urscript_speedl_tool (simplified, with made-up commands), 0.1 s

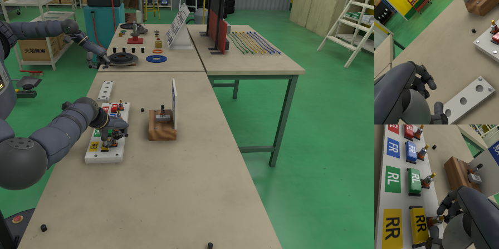R -235 585 808, 3 100 3, 46 -4 89, 11, tips 18 28 107, 17 65 108, 6 43 71, -10 41 61, -22 40 55. L -400 498 1285, 6 100 0, -100 6 2, 14, tips 17 -27 106, 18 -67 108, 7 -44 74, -10 -40 66, -21 -39 60. Base. Camera 621, 2 52 85, 100 -3 0

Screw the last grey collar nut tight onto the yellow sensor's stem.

right: speedl(in_tool([-0.007, 0.000, -0.002, 0.00, 0.05, -1.12]), a=5)
right: rq_move(225)
right: set_thumb([0.000, 0.000, 0.000])
right: set_index([0.000, 0.000, 0.000])
right: set_middle([0.000, 0.000, 0.000])
right: set_ring([0.000, 0.006, 0.015])
right: set_little([-0.008, 0.011, -0.004])
left: speedl(in_tool([0.000, 0.000, 0.000, 0.00, 0.00, 0.00]), a=5)
left: rq_move(219)
left: set_thumb([0.000, 0.000, 0.000])
left: set_index([0.000, 0.000, 0.000])
left: set_middle([0.000, 0.000, 0.000])
left: set_ring([0.000, 0.000, 0.000])
left: set_little([0.000, 0.000, 0.000])
set_base([0.000, 0.000, 0.00])
